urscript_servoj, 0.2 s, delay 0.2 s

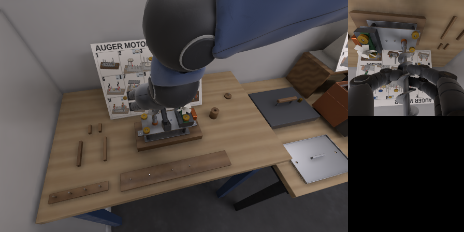R joints 109 25 -114 110 -67 -28 94, 866 -62 208, 62 -3 -78, 16 98 9, 6, tips 0 -18 159, 15 10 160, -15 12 160. Torso joints 751. Base. Camera 530 34 588, 53 -28 -80, -42 -91 4
servoj([1.8992, 0.4359, -1.9877, 1.9248, -1.1739, -0.4895, 1.6430])
rq_move(244)
set_thumb([0.000, -0.018, 0.159])
set_index([0.015, 0.010, 0.160])
set_middle([-0.015, 0.012, 0.160])
set_torso([0.751])
set_base([0.000, 0.000, 0.0000])

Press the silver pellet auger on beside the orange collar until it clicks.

servoj([1.9003, 0.4341, -1.9866, 1.9280, -1.1781, -0.4889, 1.6486])
rq_move(185)
set_thumb([0.000, -0.037, 0.161])
set_index([0.015, 0.036, 0.159])
set_middle([-0.015, 0.032, 0.160])
set_base([0.000, 0.000, -0.0003])
